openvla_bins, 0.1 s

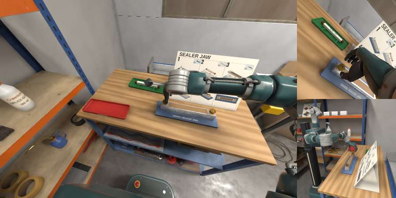R 95 -6 544, 0 66 75, 13 -75 65, 42, tips 15 18 124, 21 75 125, 4 76 125, -13 76 122, -28 78 109. Base. Camera 520, 0 -66 -75

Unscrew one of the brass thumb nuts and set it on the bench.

128 128 128 128 149 152 113 128 128 128 128 128 128 128 128 128 128 128 128 128 128 128 128 128 128
